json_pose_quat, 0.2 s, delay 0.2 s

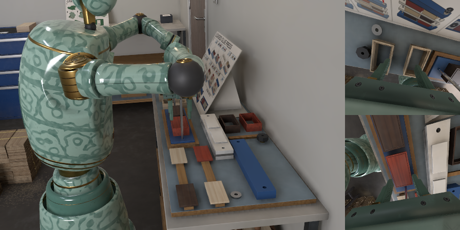R 406 -98 96, 0 0 -100, 100 -3 0, 51. L 412 225 76, 0 -1 -100, -1 -100 1, 66. Base. Camera 279 -1198 572, 8 92 -39, 99 -11 -5
{"right": {"position": [0.406, -0.098, 0.096], "rotation": [0.000, 0.716, 0.698, -0.002], "gripper": 0.051}, "left": {"position": [0.412, 0.225, 0.076], "rotation": [0.007, 1.000, -0.006, -0.002], "gripper": 0.066}, "base": [0.000, 0.000, 0.000]}

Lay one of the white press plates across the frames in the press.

{"right": {"position": [0.468, -0.118, 0.134], "rotation": [0.000, 0.714, 0.700, 0.002], "gripper": 0.066}}
